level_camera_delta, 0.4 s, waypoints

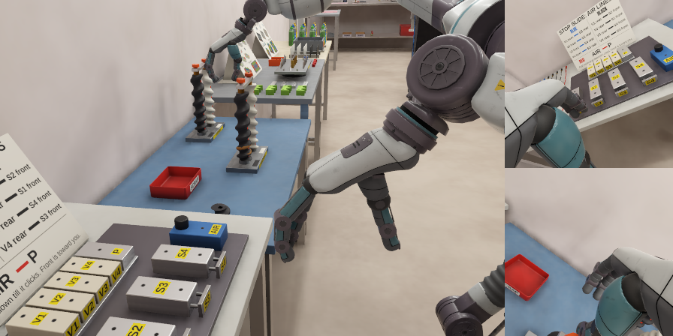R -108 315 1540, 1 100 0, -99 1 12, 47, tips 19 26 153, 34 93 155, 9 93 154. L 107 335 505, 0 100 -1, 100 0 0, 119, tips 22 14 152, 30 -130 154, 6 -130 154. Base. Camera 664, -1 40 92, 100 4 0

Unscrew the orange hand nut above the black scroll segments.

R526499474500501501503t505496501i500499500m499501500 L501500499501500500500 B500500500
